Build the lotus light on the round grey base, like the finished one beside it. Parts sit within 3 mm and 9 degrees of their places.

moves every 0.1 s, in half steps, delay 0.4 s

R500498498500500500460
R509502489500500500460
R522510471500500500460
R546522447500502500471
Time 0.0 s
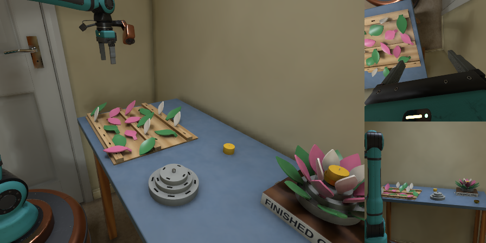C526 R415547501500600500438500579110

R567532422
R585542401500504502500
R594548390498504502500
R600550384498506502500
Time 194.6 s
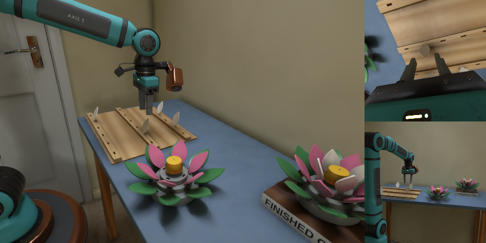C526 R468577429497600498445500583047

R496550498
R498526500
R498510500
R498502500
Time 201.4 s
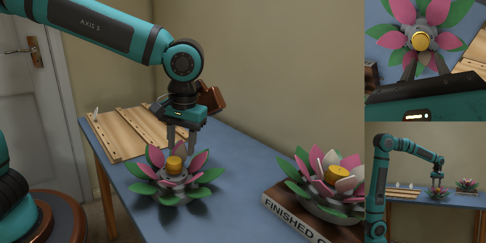C526 R500577372499600502411498545046

R492486584498516500500
R491494598498518500500
R489500609498524502500
R487508629498530502500
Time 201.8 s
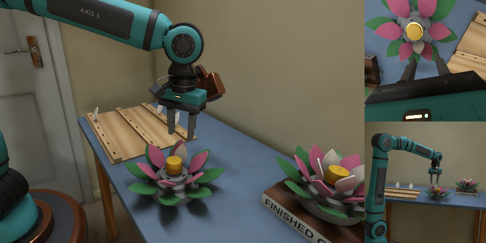C526 R499570381499600502412498547046

R486516647498536502500
R485520659498538500500
R483520663498540500500
R483518659498536500500
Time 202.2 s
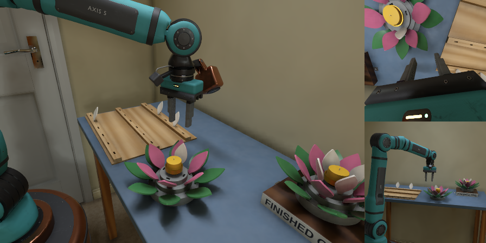C526 R498570398498600500419498558046

R486518649498530500500
R488514621498522500500
R490508590500514500500
R493504550
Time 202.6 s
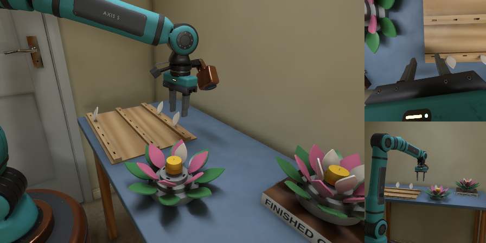C526 R496573425498600498434499575046

R497500522
hold
hold
hold
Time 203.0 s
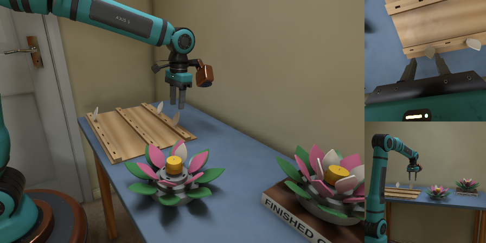C526 R495576445497600497444501583046

R498522498
R496546498500502500500
R496572498
R496578498
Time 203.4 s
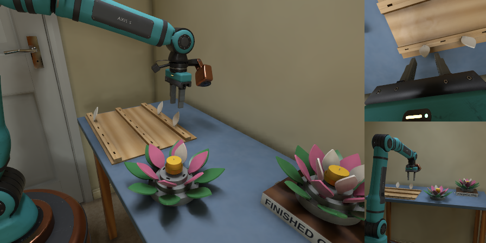C526 R494576447497600498444500583046

R496570498
R496552498
R496528498
hold
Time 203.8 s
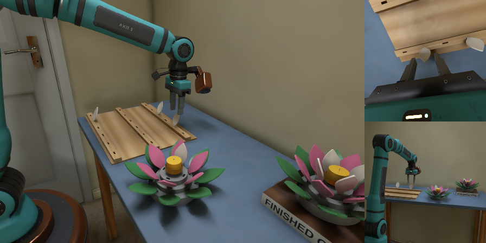C526 R494587447497600498445500584046

hold
hold
R498498500500500500483
hold
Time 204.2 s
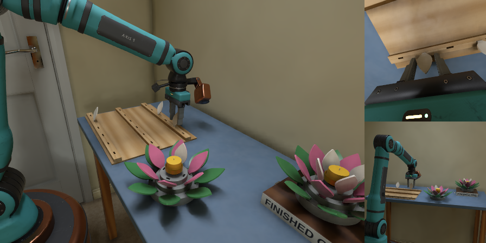C526 R494594446497600498445500584046

hold
hold
hold
hold
R498474502
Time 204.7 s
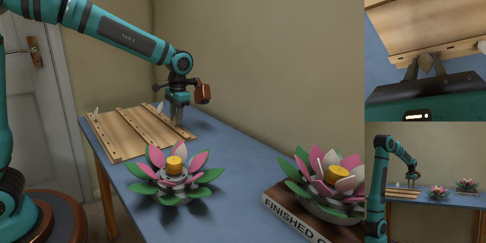C526 R494594446497600498445500584034

R498448500
R500420494
R503408478502502500500
R510416439502514502500
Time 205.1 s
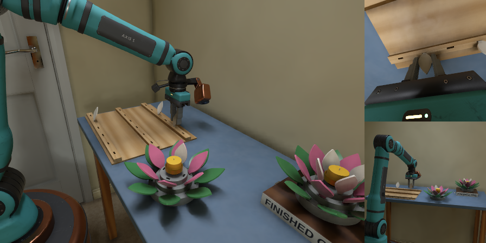C526 R494593446497600498445500584031

R515428397504528506500
R517444363503540510500
R520454351503548512500
R520460347501556514500
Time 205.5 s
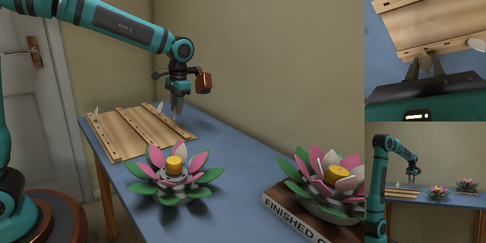C526 R495579443496600499447499585031

R520460345501560516500
R518460345499562518500
R518462345499562520500
R518464345497562520500
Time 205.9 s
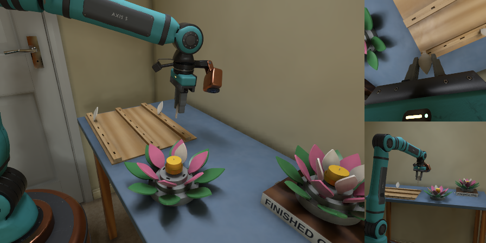C526 R498571418490599503472494596031

R520472345495560520500
R518488345495554520500
R520512349495546518500
R517548371495534514500
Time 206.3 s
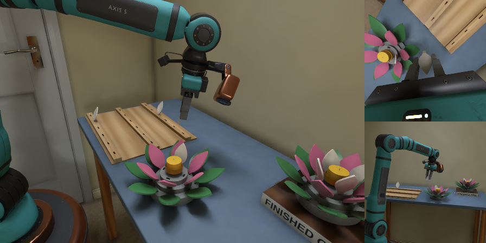C526 R502564391481598509510493599031

R513580401495524510500
R506586440
R502576470
R499544490
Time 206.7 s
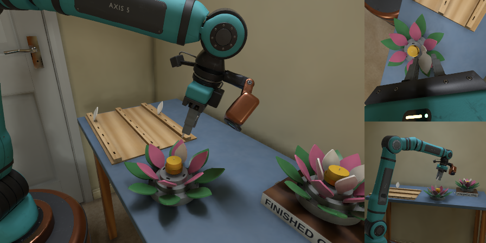C526 R506565365474596514539497592031

hold
hold
hold
R498504500
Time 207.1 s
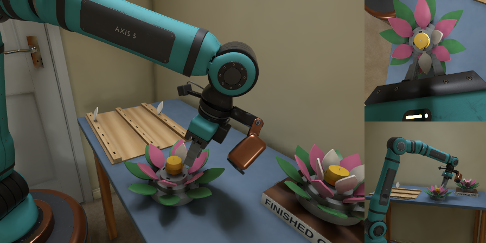C526 R507579358472595514544499590031

R498508500500502498500
R498512502
R496510502
R496512502500500498500
R498512500
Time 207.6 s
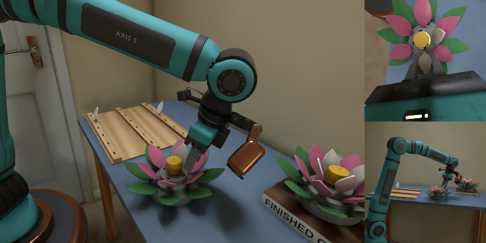C526 R507580357472595514544500590031

R498510500
R498508500498500498500
R494504502493500485500
R490502503488500473500
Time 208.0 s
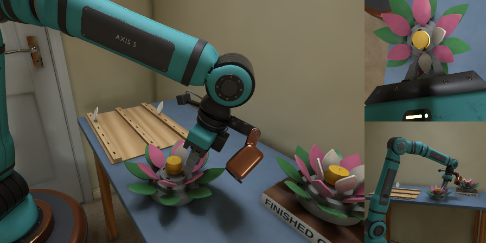C526 R506582358473595514545499590031

R486498505482500463500
R485494507483500461500
R490500505484500469500
R494504504489500477500
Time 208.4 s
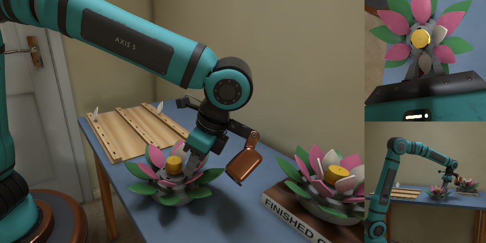C526 R507584358478597512544499590031

R496510502
R496510500
hold
R498502500
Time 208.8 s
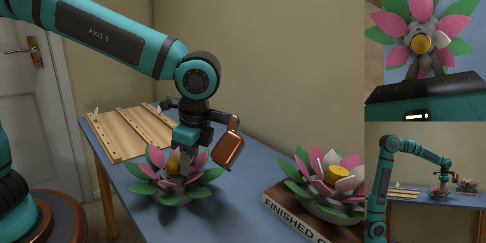C526 R504584359498600502544499590031

hold
hold
R498500500500500500515
hold
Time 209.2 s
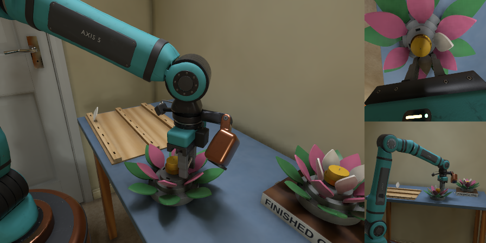C526 R504586359502600501544499590031

hold
hold
hold
hold
R498482500
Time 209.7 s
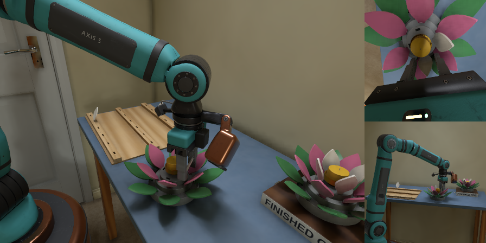C526 R504586359501600501544499590046

R498470500
R498458500
R498458502
R496458506
R495458510
R493460516
R493464520
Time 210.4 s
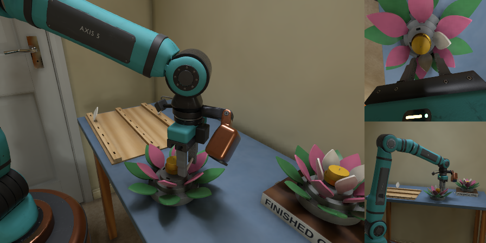C526 R504582359502600501544499590046

R490468525500498500500
R490472531500496500500
R487474539500494500500
R487478547500492500500
